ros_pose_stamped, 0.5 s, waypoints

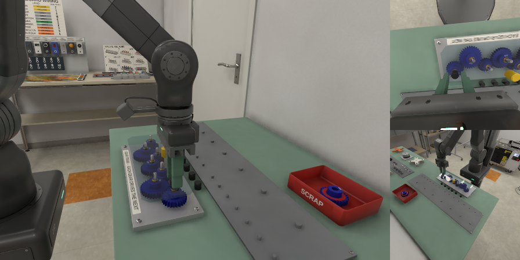R 422 -146 61, 0 0 -100, 1 100 0, 29. Base. Camera 310 -550 323, 33 87 -35, 94 -34 3
pose: {position: {x: 0.4219, y: -0.1459, z: 0.0612}, orientation: {x: -0.006, y: -1.000, z: -0.001, w: 0.001}}
gripper: {position: 0.0290}
base: {forward: 0.0000, left: 0.0000, turn_left: 0.000}

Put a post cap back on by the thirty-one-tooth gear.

pose: {position: {x: 0.4841, y: -0.1061, z: 0.0665}, orientation: {x: -0.006, y: -1.000, z: 0.000, w: 0.000}}
base: {forward: 0.0001, left: 0.0001, turn_left: 0.000}
